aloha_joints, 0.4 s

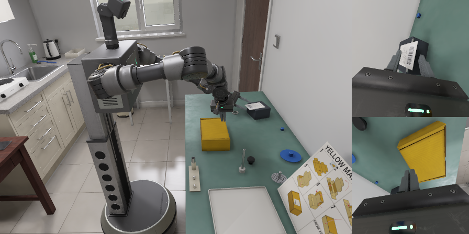R joints 105 11 -126 90 -40 10 -87, 592 -60 192, 14 26 -96, -97 21 -8, 3. L joints 55 31 -83 51 8 0 -3, 799 285 87, 88 -32 -35, -40 -10 -91, 46. Torso joints 811. Base. Camera 429 -1123 829, -7 86 -50, 100 5 -7
[0.955, 0.539, -1.456, 0.893, 0.141, -0.003, -0.046, 0.42, 1.840, 0.194, -2.205, 1.566, -0.703, 0.174, -1.514, 0.02, 0.811, 0.000, 0.000, 0.000]

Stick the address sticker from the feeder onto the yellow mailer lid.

[0.962, 0.518, -1.454, 0.858, 0.131, 0.005, -0.045, 0.42, 1.839, 0.194, -2.206, 1.564, -0.702, 0.175, -1.516, 0.00, 0.811, 0.000, 0.000, 0.000]
